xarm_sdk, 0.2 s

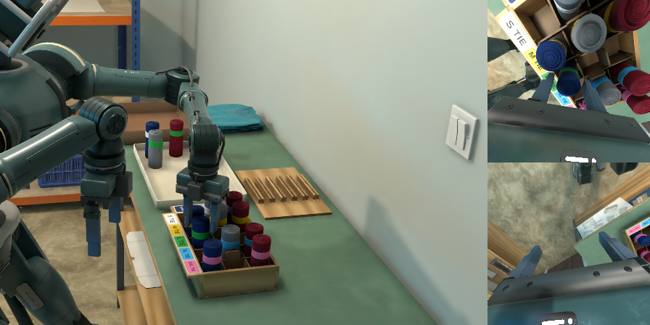R 329 -297 281, 0 0 -100, 0 100 0, 110. L 435 90 107, 0 0 -100, 96 -28 0, 54. Base. Camera 669 -1400 921, -9 91 -40, 99 12 6
right.set_servo_cartesian([329.2, -297.4, 280.7, 180.0, 0.0, 180.0])
right.set_gripper_position(850)
left.set_servo_cartesian([435.2, 89.7, 107.2, 180.0, -0.1, 73.4])
left.set_gripper_position(414)
base.move(0.0, 0.0, 0.0)

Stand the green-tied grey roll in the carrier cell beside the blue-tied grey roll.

right.set_servo_cartesian([329.2, -297.5, 280.9, 180.0, 0.0, 180.0])
left.set_servo_cartesian([434.4, 90.3, 128.2, 179.9, -0.1, 73.5])
base.move(0.0, 0.1, 0.0)
